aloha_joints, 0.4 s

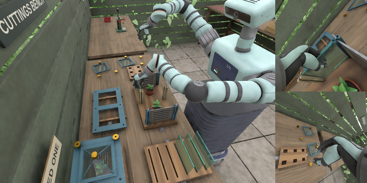R joints 147 97 -118 116 -133 107 -128, 476 -382 291, 0 0 -100, 71 -70 0, 29, tips 13 19 104, 20 60 105, 6 60 105. L joints 101 15 -76 75 81 -99 114, 568 -114 111, 4 1 -100, -100 0 -4, 2, tips 13 -31 105, 20 -46 106, 6 -46 106. Torso joints 196. Base. Camera 700 526 690, -14 -71 -69, -98 20 -1
[1.762, 0.259, -1.323, 1.308, 1.415, -1.721, 1.994, 0.02, 0.013, -0.031, 0.105, 0.020, -0.046, 0.106, 0.006, -0.046, 0.106, 2.567, 1.686, -2.067, 2.033, -2.325, 1.871, -2.236, 0.36, 0.013, 0.019, 0.104, 0.020, 0.060, 0.105, 0.006, 0.060, 0.105, 0.196, 0.000, 0.000, 0.000]

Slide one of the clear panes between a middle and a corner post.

[1.831, 0.299, -1.270, 1.331, 1.516, -1.797, 1.989, 0.08, 0.013, -0.028, 0.105, 0.020, -0.050, 0.105, 0.006, -0.050, 0.106, 2.568, 1.687, -2.067, 2.035, -2.325, 1.873, -2.236, 0.36, 0.013, 0.019, 0.104, 0.020, 0.060, 0.105, 0.006, 0.060, 0.105, 0.196, 0.000, 0.000, 0.000]
